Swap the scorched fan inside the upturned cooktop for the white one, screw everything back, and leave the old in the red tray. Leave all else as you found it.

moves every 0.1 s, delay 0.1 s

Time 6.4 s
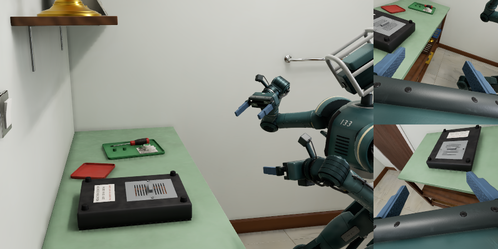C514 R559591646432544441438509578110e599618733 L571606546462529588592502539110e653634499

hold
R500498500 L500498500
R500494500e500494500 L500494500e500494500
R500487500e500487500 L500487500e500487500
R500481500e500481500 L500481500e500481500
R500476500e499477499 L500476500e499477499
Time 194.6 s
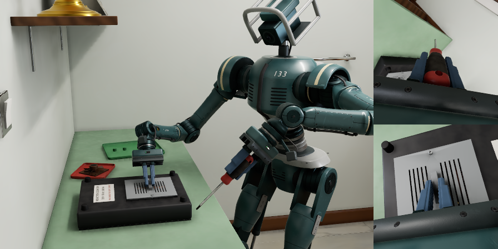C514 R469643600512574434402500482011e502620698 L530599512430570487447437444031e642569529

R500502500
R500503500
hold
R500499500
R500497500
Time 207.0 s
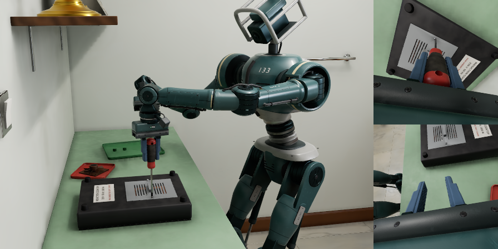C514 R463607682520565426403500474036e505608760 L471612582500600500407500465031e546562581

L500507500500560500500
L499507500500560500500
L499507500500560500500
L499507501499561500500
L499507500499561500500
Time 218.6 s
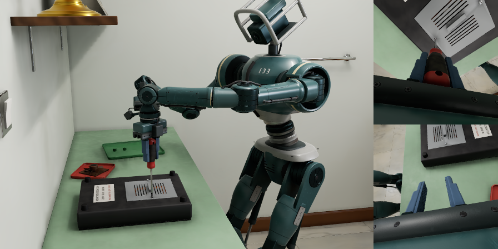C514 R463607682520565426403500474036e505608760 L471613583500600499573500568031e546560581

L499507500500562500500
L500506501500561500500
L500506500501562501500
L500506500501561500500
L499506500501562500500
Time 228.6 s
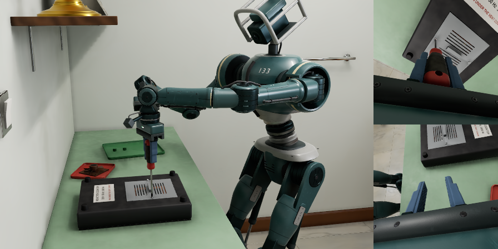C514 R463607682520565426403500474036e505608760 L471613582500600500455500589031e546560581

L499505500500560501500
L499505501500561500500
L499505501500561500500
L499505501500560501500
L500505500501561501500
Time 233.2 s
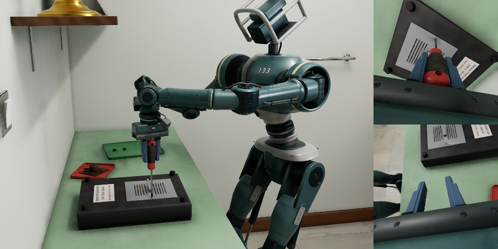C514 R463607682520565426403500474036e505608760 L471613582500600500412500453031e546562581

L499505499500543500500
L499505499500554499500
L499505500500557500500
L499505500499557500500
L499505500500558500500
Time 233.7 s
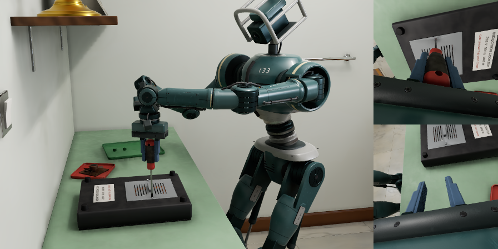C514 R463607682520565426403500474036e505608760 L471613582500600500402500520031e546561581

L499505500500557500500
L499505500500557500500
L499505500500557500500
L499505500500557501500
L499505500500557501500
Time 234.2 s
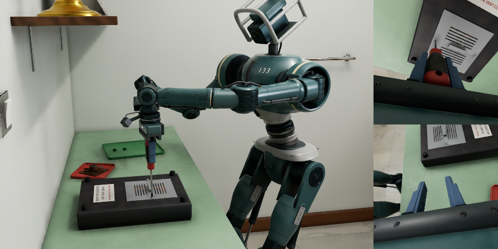C514 R463607682520565426403500474036e505608760 L471613582500600500473500596031e545561582

L499505500500558501500
L499505501500557500500
L499505501500556501500
L500505500500557501500
L500505500501557501500
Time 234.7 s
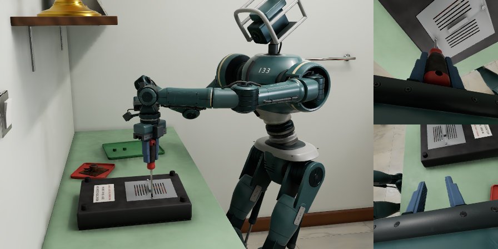C514 R463607682520565426403500474036e505608760 L471613583500600499566501575031e546561581

L499505500501558500500
L499505501500558500500
L500505501500558500500
L500505501501556500500
L500505500501544500500
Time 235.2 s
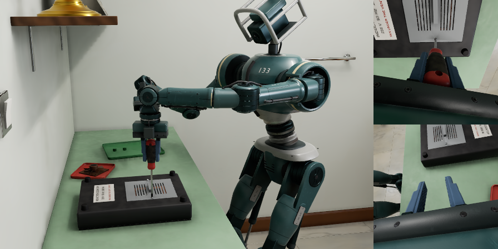C514 R463607682520565426403500474036e505608760 L472613582500600500599500486031e546560580

L499500500500488500500
hold
hold
hold
hold
L500500500500503501500
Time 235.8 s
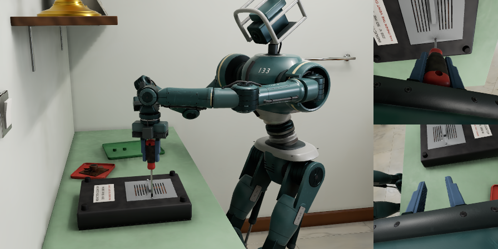C514 R463607682520565426403500474036e505608760 L471613582500600500599500486031e546560581

L500500501500506501500
L500495501
L499490501501502500500
L499486500
L500487500500497500500
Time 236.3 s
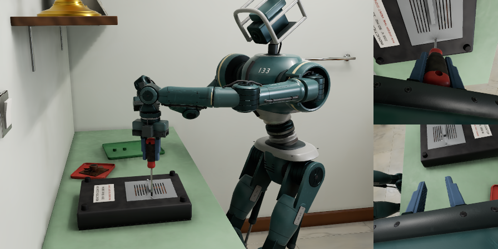C514 R463607682520565426403500474036e505608760 L471611583499600500598501481031e546559580

L500490503500477500500
L499493506500457500500
L497494511500446500500
L496495515500443500500
L495496519500442500500
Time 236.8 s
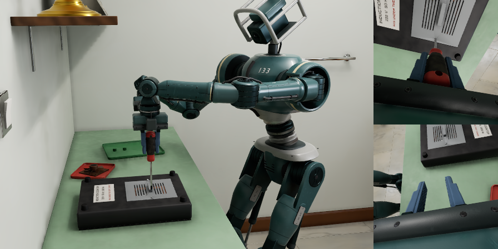C514 R463607682520565427403500474036e505608760 L471607585499600500595501530031e546557581

L495497522500443500500
L494497525500443501500
L494498527500443501500
L494500528501443500500
L494501529501443500500
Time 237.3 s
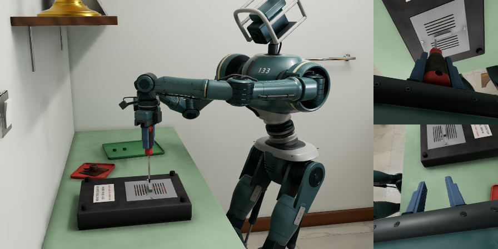C514 R463607682520565427403500474036e505608760 L468605597499600499523501597031e542556587

L494503528500443500500
L494503527500443500500
L495505526500442500500
L496505524500442501500
L497506521500443501500
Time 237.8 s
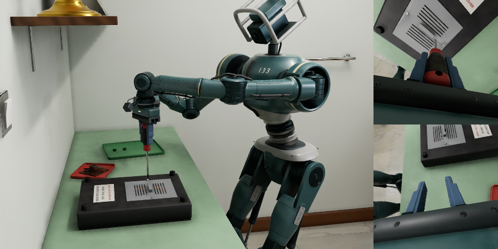C514 R463607682520565427403500474036e505608760 L465606610500600500437500578031e538557596

L497506517501444500500
L498506512501443500500
L499506507501447500500
L500504503500466500500
L500502501500486500500
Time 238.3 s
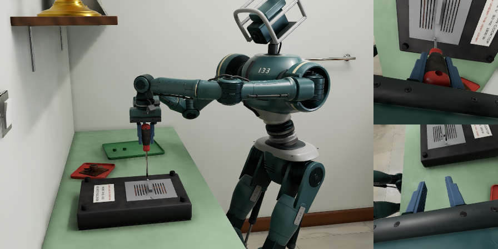C514 R463607682520565426403500474036e505608760 L464610619500600500402500479031e536558601

L500500500500497500500
hold
hold
L500502499
L500504499
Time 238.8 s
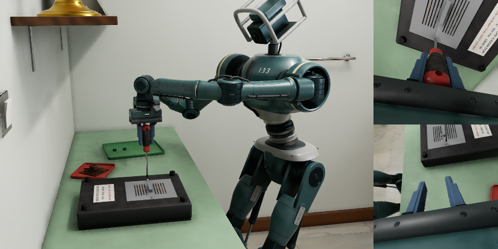C514 R463607682520565426403500474036e505608760 L464610619500600501406500466031e536559601

L501507499
L501507500
L500506500
L499506500500504500500
L499506500500523500500
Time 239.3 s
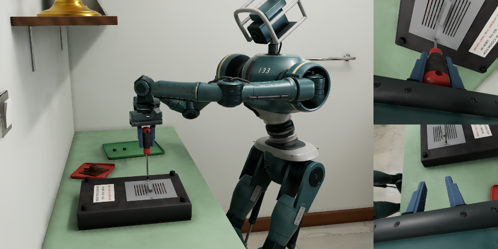C514 R463607682520565426403500474036e505608760 L464612619500600501406500466031e537560601

L499506500500545500500
L499506500500558500500
L499506501500560500500
L499506501500560501500
L499506501500561501500
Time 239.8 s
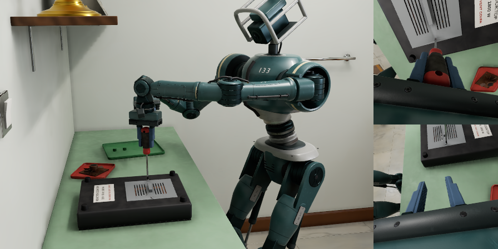C514 R463607682520565426403500474036e505608760 L464612619500600501408500538031e536560602

L499506501500560500500
L499506501500561500500
L499506501500560501500
L499506501500560501500
L499506501500561500500
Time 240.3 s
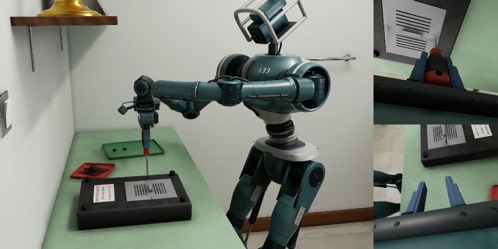C514 R463607682520565426403500474036e505608760 L464612620500600500479500598031e536559602

L499506501500561500500
L500506501501560500500
L500506500501560500500
L500506500501561500500
L500506501500561500500
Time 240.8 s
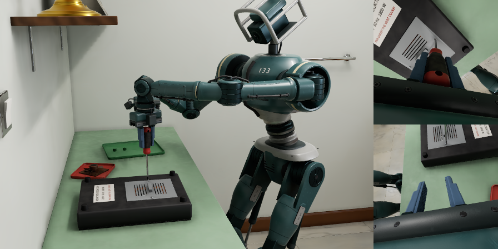C514 R463607682520565426403500474036e505608760 L464612620500600500582500557031e536559602

L500506501500561500500
L500506500501561500500
L500506499501561500500
L500506500501561500500
L500506500500561500500
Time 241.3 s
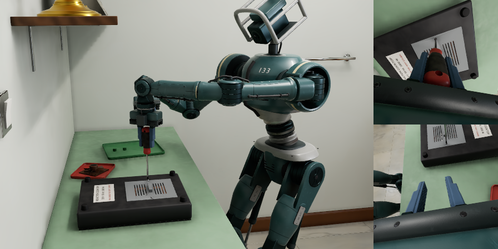C514 R463607682520565426403500474036e505608760 L464612619500600500589500455031e537559601

L500506500500557500500
L500501500500537500500
L500497500500511500500
L500496501500480500500
L500496501500455500500
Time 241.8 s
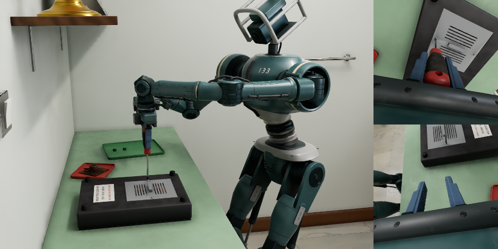C514 R463608682520565426403500474036e505608760 L464612619500600500536500407031e537559600

L500498501501443500500
L499499501501441500500
L499499501500441500500
L499499501500440500500
L499500500500440500500
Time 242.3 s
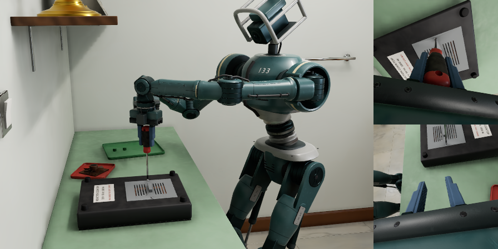C514 R463607682520565426403500474036e505608760 L464611620500600501593500464031e537558601

L499500500501440500500
L500500500500440500500
L500500500500440500500
L499500499500440500500
L499500500500441500500
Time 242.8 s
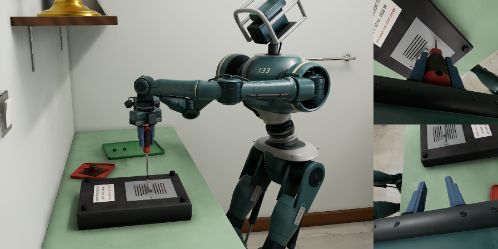C514 R463607682520565426403500474036e505608760 L464611620500600500569500572031e536558601

L500500500500440500500
L500499499500440500500e501503499
L500499499500440500500
L500500499500440500500
L500500500500440500500
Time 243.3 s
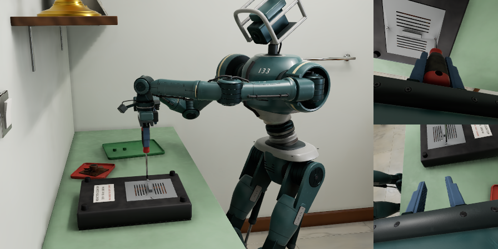C514 R463608682520565426403500474036e505608760 L464611619500600500470500595031e536559601

L500500499500441500500
L501500499500441500500
L501500499500440500500
L501500500501440500500
L501500500501444500500
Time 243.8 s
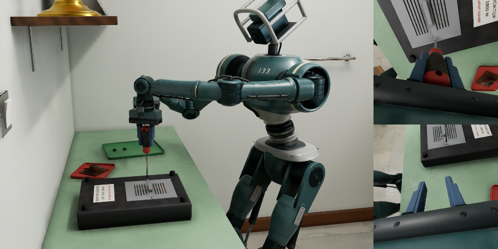C514 R463607682520565426403500474036e505608760 L464611619500600500405500530031e536559601

L500500500500463500500
hold
hold
L500500500500500500500
hold
L500502500
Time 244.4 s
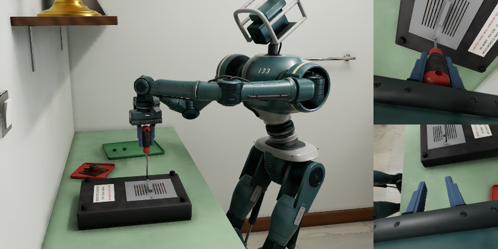C514 R463607682520565426403500474036e505608760 L464611619500600500406500466031e536559601

L500505500
L500507500
L500506500500504500500
L499506500500523500500
L499506500500545500500
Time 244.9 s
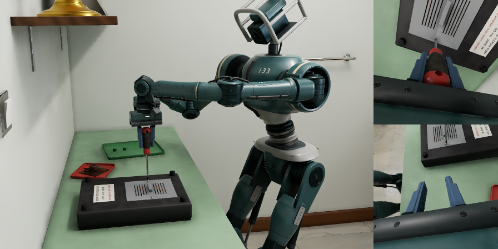C514 R463607682520565426403500474036e505608760 L464612619500600500404500471031e536560601

L499506500500558500500
L499506500500560501500
L499506500500560501500
L499506500500561500500
L498506501500560500500
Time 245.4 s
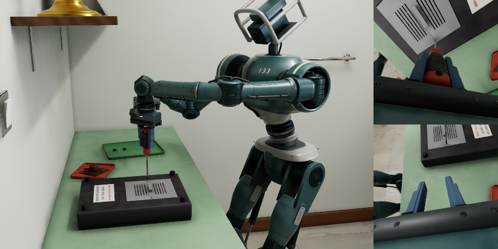C514 R463607682520565426403500474036e505608760 L464612619500600500418500558031e536560601

L499506501500561500500
L499506501500561501500
L499506501500561501500
L499506501500562500500
L499506500501561500500
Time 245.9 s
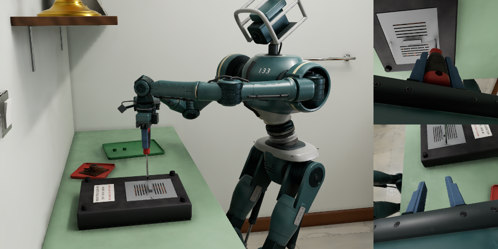C514 R463607682520565426403500474036e505608760 L464612620500600500522500598031e536559602

L500506500501560500500
L500506501501561501500
L500506501500561501500
L500506500500561500500
L500506500501560500500
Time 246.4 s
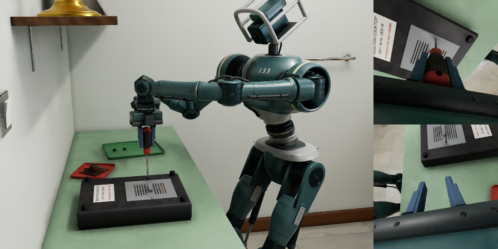C514 R463607682520565426403500474036e505608760 L464613620500600500593500538031e536559601

L500506500501560500500
L500506500500561500500
L500506500500561500500
L499506500500561500500
L499506500500556500500
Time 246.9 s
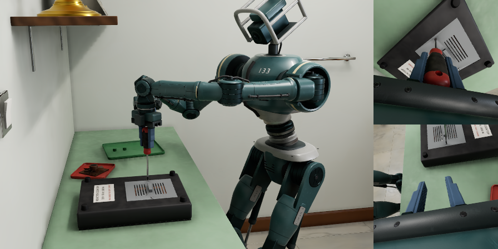C514 R463607682520565426403500474036e505608760 L464613620500600500577500437031e537559600

L500501500500537500500
L500497500500512500500
L499496500501480500500
L499496501501455500500
L500498501500443500500
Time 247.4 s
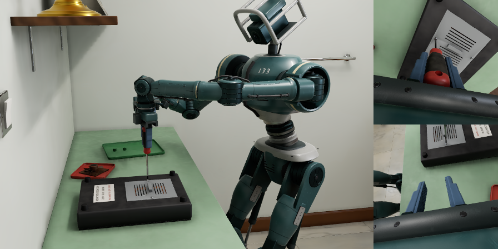C514 R463607682520565426403500474036e505608760 L464612619500600501554501416031e537559600

L500499501500441500500
L500499501500440500500
L499499500501439500500
L499500500500440500500
L499500500500441500500
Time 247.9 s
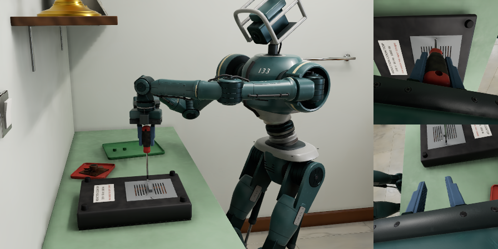C514 R463607682520565426403500474036e505608760 L464611620500600501600500506031e537558601

L499500501500440500500
L499500500500440500500
L500500499500440500500
L500500499500440500500
L500499499500440500500
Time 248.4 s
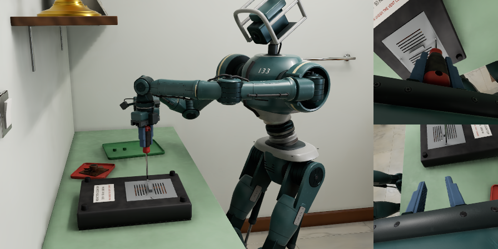C514 R463607682520565426403500474036e505608760 L464611620500600500542500591031e536558602

L499500500500441500500
L500500499500440500500
L500500499500440500500e501504499
L500500499500439500500
L500500500500440500500
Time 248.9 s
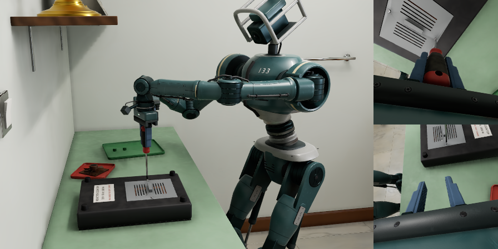C514 R463607682520565426403500474036e505608760 L464611619500600500450500587031e536559602

L501500500500440500500
L501500500500441500500
L501501499501441500500
L501503500501444500500
L501506500500464500500
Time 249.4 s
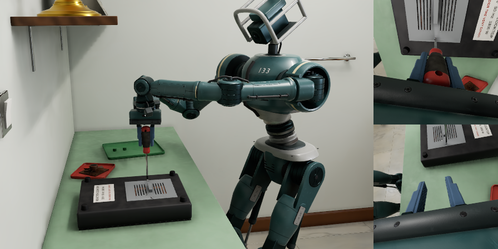C514 R463607682520565426403500474036e505608760 L464612619500600501401500488031e536559601

L500508500500490500500
L499506500500521500500
L499506500500546500500
L499506500500558500500
L499506500500561500500
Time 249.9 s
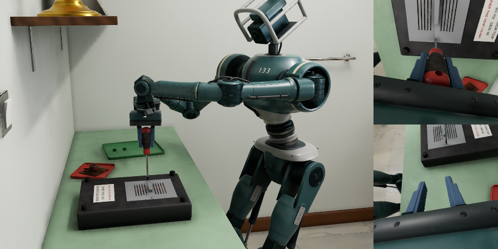C514 R463607682520565426403500474036e505608760 L464613619500600500400500508031e536560601

L499507500500561500500
L499507501500561500500
L499507501500561500500
L499506501500562500500
L499507500500562500500
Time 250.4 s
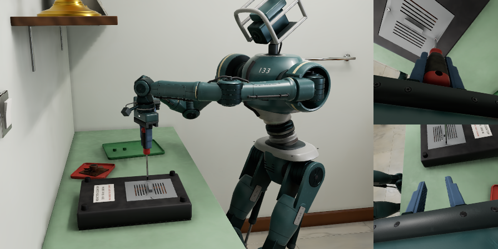C514 R463607682520565426403500474036e505608760 L464613619500600500449500586031e536560602

L499507500501561500500
L499507501501561500500
L500507501500561501500
L500507501500562501500
L500507500501562500500
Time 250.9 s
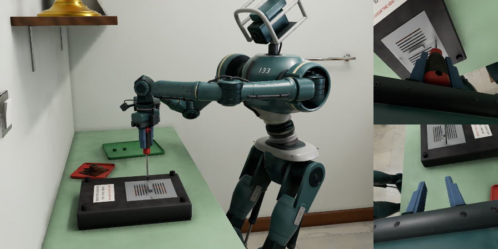C514 R463607682520565426403500474036e505608760 L464613620500600500560500580031e536559602

L499507500501561500500
L500507501500561500500
L500507501500561500500
L500506500501562500500
L500506500501562500500
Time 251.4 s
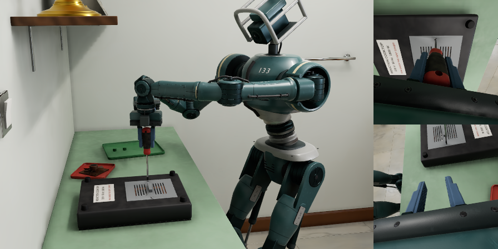C514 R463607682520565426403500474036e505608760 L464613620500600500599500486031e536559601

L500506500501562500500
L500506500500562500500
L500506500500557500500
L500506500500537500500
hold
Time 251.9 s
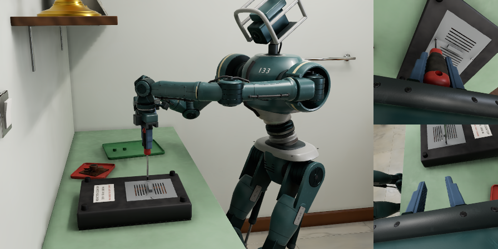C514 R463607682520565426403500474036e505608760 L464613619500600500546500411031e537559600

hold
hold
L499500500
L499495501501497499500
L499494501500477500500
L500495501500455500500
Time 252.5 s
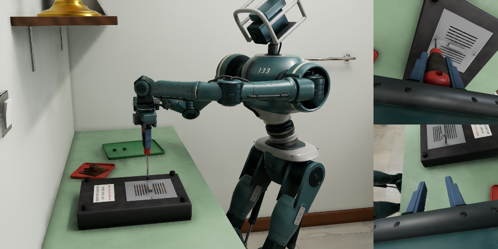C514 R463608682520565426403500474036e505608760 L464612619500600501539501408031e537559601

L500498500500444500500
L499499500501441500500
L499500501500440500500
L499500501500440500500
L499500500500440500500
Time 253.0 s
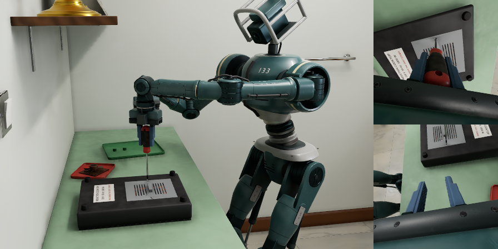C514 R463607682520565426403500474036e505608760 L464611620500600501596500474031e536558601

L499499499500440500500
L500499499500440500500
L500500500500440500500
L500500499500440500500
L500500499500440500500
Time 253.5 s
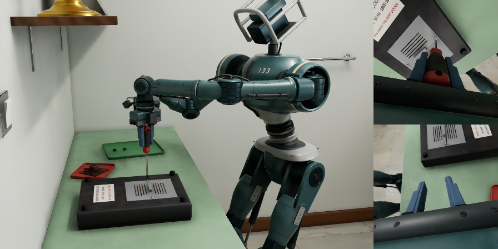C514 R463607682520565426403500474036e505608760 L464611620500600500569500572031e536558602

L500500499500440500500
L500500500500440500500
L500500499500439500500
L500500499500440500500
L500500499500440500500
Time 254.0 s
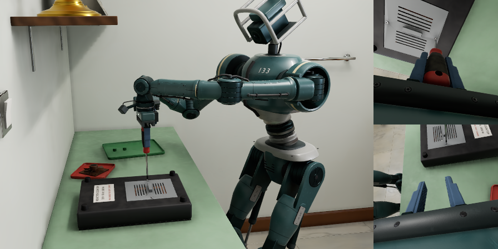C514 R463607682520565426403500474036e505608760 L464611619500600500459500591031e536558601

L501499500500441500500
L501499500500441500500e500504498
L501500500500440500500
L501502500500440500500
L501503500500443500500
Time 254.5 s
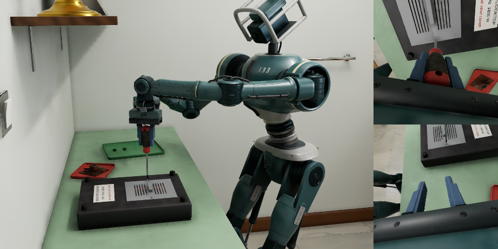C514 R463607682520565426403500474036e506608760 L464611619500600500400500509031e537559601

L500506500500464500500
L500508501500490500500
L500506501500521500500
L499504500500545500500
L499504500500558500500
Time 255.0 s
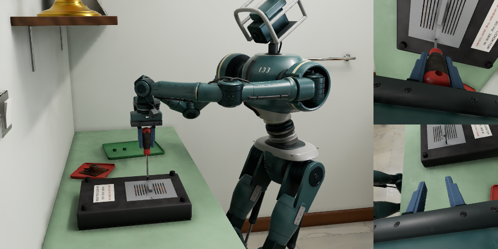C514 R463607682520565426403500474036e506608760 L464613619500600500401500486031e537560601

L499504500500561500500
L499504500500562500500
L499504500500561500500
L499504500500560500500
L499504500500561500500
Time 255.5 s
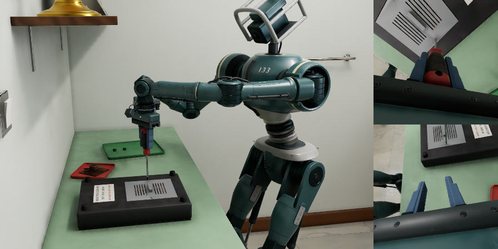C514 R463607682520565426403500474036e506608760 L464613619500600500441500580031e536560601

L499504500500561500500
L499504500500562500500
L499504500500561501500
L500504501500560501500
L499504501500561501500
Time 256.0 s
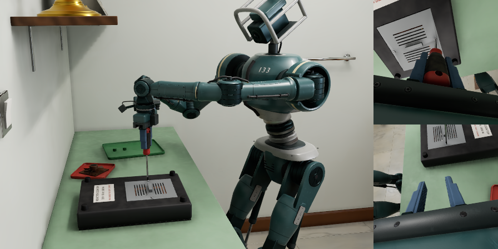C514 R463607682520565426403500474036e506608760 L464613620500600500542500591031e536559602

L499504501500561500500
L499504500500561500500
L500505500501561500500
L500504500501561501500
L500504501500561501500
